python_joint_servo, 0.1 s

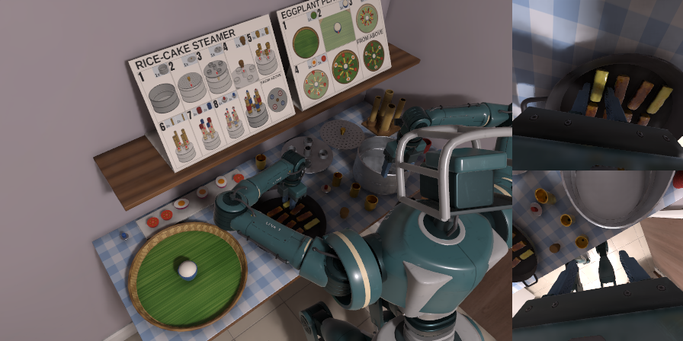R joints 117 47 -95 125 114 -92 -100, 335 -154 187, 0 0 -100, -4 -100 0, 76. L joints 93 40 -103 103 -90 79 -10, 452 160 20, 0 0 -100, -96 -29 0, 28. Torso joints 262. Base. Camera -276 567 1090, 63 -24 -74, -36 -93 0
right.servo_j([2.045, 0.818, -1.662, 2.178, 1.984, -1.603, -1.749])
right.gripper.move(0.076)
left.servo_j([1.626, 0.698, -1.799, 1.801, -1.574, 1.371, -0.180])
left.gripper.move(0.028)
torso.move(0.262)
base.move(0.000, 0.000, 0.000)

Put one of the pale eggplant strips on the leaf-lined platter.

left.gripper.move(0.025)
